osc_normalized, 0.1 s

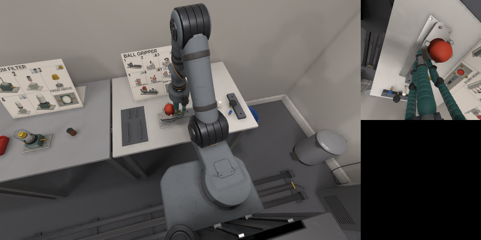R 496 43 113, 1 0 -100, 31 95 0, 30. Camera 7 153 843, 51 -12 -85, -23 -97 0

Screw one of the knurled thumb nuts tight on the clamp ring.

[0.001, 0.005, 0.002, -0.001, 0.001, 0.019, 0.78]
